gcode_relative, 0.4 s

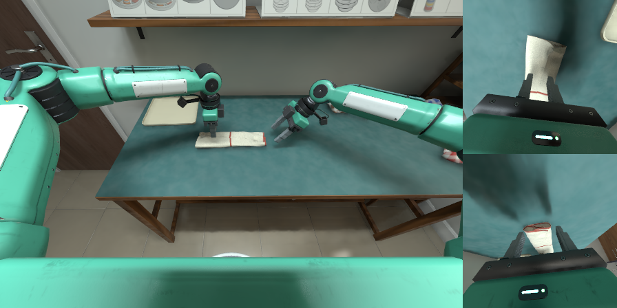R 616 -181 836, 0 55 -84, -100 -1 -1, 66. L 618 68 843, 1 -1 -100, 100 2 1, 30. Base. Head 0 50. Camera 133 -2 1285, 64 0 -77, 0 -100 0

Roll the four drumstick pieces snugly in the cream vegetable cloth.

T1 G91 G1 X-16.2 Y46.4 Z2.8 A-14.2 B-0.3 C0.3 S42.4
T2 G91 G1 X-18.7 Y-0.2 Z-3.8 A0.0 B0.0 C0.5 S30.2
